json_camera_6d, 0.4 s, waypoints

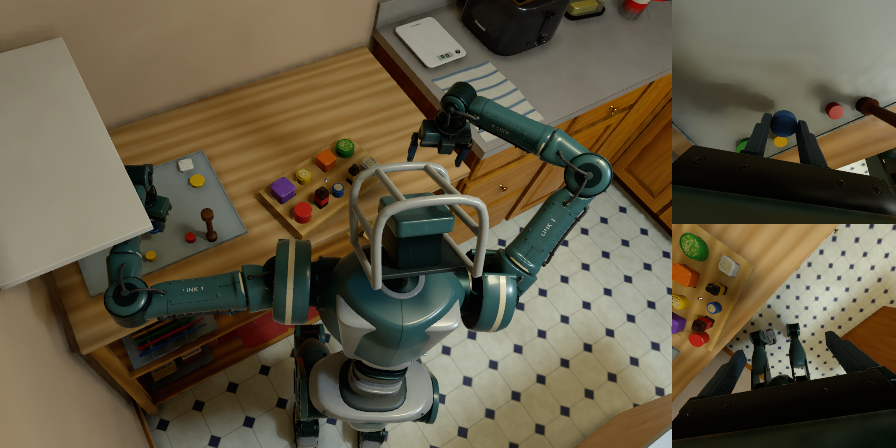R 243 -159 1309, -9 51 85, 100 5 8, 110. L -478 3 1381, -10 51 86, 97 23 -2, 35. Base. Camera 1299, 10 -52 -85
{"right": {"position": [0.243, -0.159, 1.309], "rotation": [0.005, -0.858, 0.514, 0.996, 0.051, 0.077], "gripper": 0.110}, "left": {"position": [-0.478, 0.003, 1.381], "rotation": [0.212, -0.829, 0.517, 0.972, 0.233, -0.024], "gripper": 0.035}, "base": [0.000, 0.000, 0.000]}

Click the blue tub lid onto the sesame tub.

{"right": {"position": [0.243, -0.159, 1.309], "rotation": [0.005, -0.857, 0.515, 0.996, 0.051, 0.077], "gripper": 0.110}, "left": {"position": [-0.351, -0.060, 1.417], "rotation": [0.213, -0.830, 0.516, 0.972, 0.231, -0.029], "gripper": 0.000}, "base": [0.000, 0.000, 0.000]}
